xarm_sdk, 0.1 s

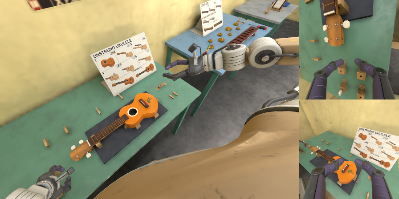R 400 -294 329, 63 62 -47, 70 -71 0, 27, tips 0 -22 146, 0 21 146. L 284 259 80, 41 2 -91, -89 -23 -40, 27, tips 0 22 146, 0 -21 146. Base. Head -28 54. Camera 77 -36 685, 52 -28 -81, -47 -88 0
right.set_servo_cartesian([399.5, -293.7, 329.5, -179.7, -62.0, 44.5])
right.set_gripper_position(181)
right.move_thumb(0.0, -22.0, 145.8)
right.move_index(0.0, 21.4, 146.2)
left.set_servo_cartesian([283.7, 259.1, 80.5, -156.1, -4.5, -77.5])
left.set_gripper_position(183)
left.move_thumb(0.0, 22.3, 145.9)
left.move_index(0.0, -21.4, 146.4)
base.move(0.0, 0.0, 0.0)
head.move(-28.1, 54.2)

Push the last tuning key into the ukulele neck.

right.set_servo_cartesian([399.3, -293.9, 329.5, -179.7, -62.0, 44.5])
right.set_gripper_position(182)
right.move_thumb(0.0, -22.1, 145.8)
right.move_index(0.0, 21.5, 146.1)
left.set_servo_cartesian([284.5, 288.1, 78.1, -155.4, -13.1, -61.3])
left.set_gripper_position(180)
left.move_thumb(0.0, 22.4, 145.9)
